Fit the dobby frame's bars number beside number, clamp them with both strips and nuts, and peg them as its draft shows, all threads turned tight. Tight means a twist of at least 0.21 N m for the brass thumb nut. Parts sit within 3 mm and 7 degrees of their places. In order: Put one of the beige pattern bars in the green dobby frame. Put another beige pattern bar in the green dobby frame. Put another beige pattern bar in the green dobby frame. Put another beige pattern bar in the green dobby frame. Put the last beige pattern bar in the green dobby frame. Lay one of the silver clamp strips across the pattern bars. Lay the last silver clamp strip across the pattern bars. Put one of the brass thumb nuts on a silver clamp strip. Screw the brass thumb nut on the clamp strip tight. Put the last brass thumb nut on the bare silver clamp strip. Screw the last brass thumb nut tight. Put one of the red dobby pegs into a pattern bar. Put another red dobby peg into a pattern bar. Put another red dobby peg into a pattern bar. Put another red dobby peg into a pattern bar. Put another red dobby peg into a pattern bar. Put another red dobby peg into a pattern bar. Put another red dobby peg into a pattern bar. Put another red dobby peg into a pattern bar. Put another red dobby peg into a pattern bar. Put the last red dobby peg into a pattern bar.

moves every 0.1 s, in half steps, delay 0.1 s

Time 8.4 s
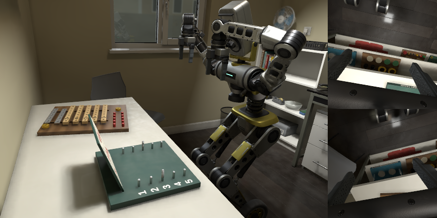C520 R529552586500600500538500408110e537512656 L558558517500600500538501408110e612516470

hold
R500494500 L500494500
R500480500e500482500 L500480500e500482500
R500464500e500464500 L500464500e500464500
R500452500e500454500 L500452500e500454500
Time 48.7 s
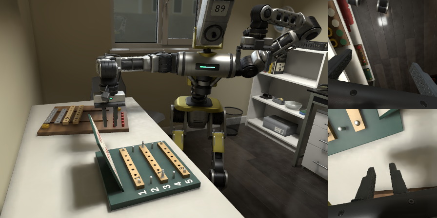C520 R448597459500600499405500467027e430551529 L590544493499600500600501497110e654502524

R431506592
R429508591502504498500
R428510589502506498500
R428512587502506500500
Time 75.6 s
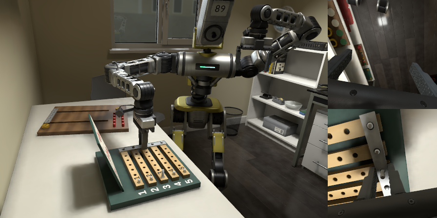C520 R483613446500600500460500591029e445557507 L590544493499600500600501497110e654502524

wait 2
R500492502
R500470502
R486448507500496500500
R463440521500488500500
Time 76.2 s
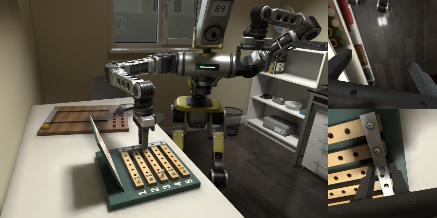C520 R483609446500600500459500591029e444555508 L590544493499600500600501497110e654502524

R437452538500480500500
R418472550500474500500
R410486556500470500500
R408492558502470500500
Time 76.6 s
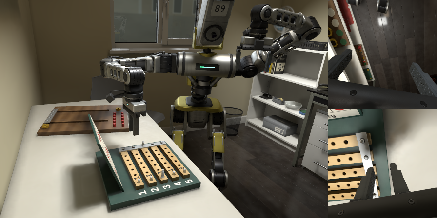C520 R469600455500600499446500584029e434552521 L590544493499600500600501497110e654502524

R406492555502470500500
R406490555500470500500
R408492556500468500500
R408494556500468500500
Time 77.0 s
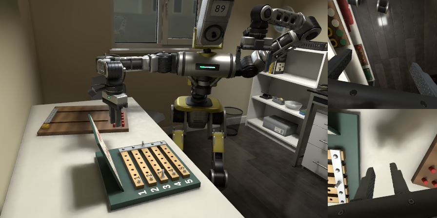C520 R451598465500600500430500572029e428552533 L590544493499600500600501497110e654502524

R406496555502470500500
R406498557502470500500
R408502558500468500500
R408504556500468500500
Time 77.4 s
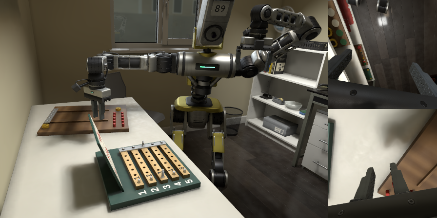C520 R431597477500600500416500554029e424551548 L590544493499600500600501497110e654502524

R406506555500470500500
R406508555500470500500
R408510556500470502500
R408510556500468502500
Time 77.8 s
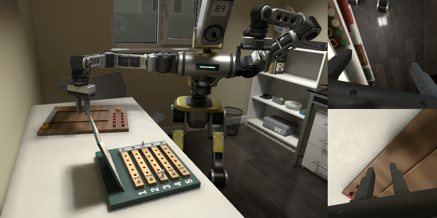C520 R409599491501600500405501532029e423550562 L590544493499600500600501497110e654502524

R408512556500468500500
R406514555500470500500e499504514
R408516556502470502500e498506508
R409516554502468502500e498504500
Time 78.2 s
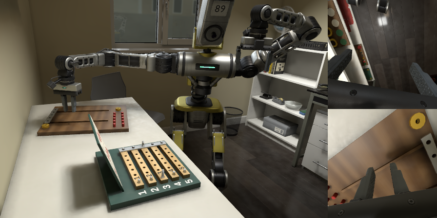C520 R389602502501600500401501510029e424551566 L590544493499600500600501498110e654502524

R409516554500468500500
R409518554500470500500
R422516549500474502500
R439512536500478502500
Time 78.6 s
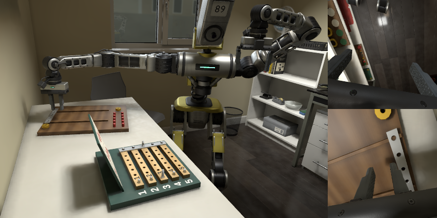C520 R372605513501600500400501491029e423551563 L590544493499600500600501497110e654502524

R461508520500486500500
R484504507
hold
hold
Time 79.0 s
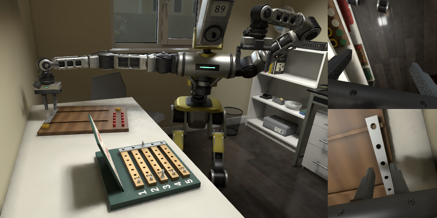C520 R363607518501600500402501480029e423552558 L590544493499600500600501497110e654502524

R498518500502500502503
R498534502
R500542502
R500536500
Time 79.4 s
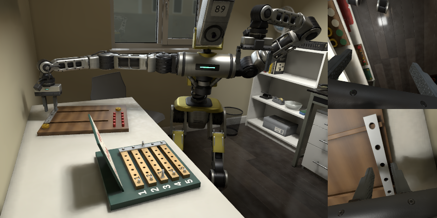C520 R363611518500600500402500480032e423552558 L590544493499600500600501497110e654502524

R500522500
hold
hold
hold
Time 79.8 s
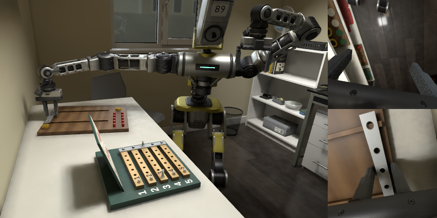C520 R363615518500600500402500480032e423553557 L590544493499600500600501497110e654502524

R500500498500500500468
hold
R500500500
hold
R500488500
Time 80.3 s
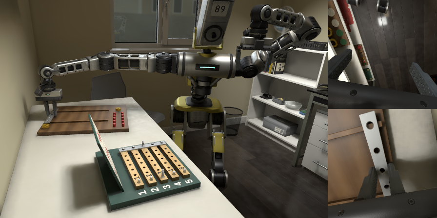C520 R363615518500600500402500480021e423553557 L590544493499600500600501497110e654502524

R500466500
R515444495
R537430488498506500500
R564438479500510500500
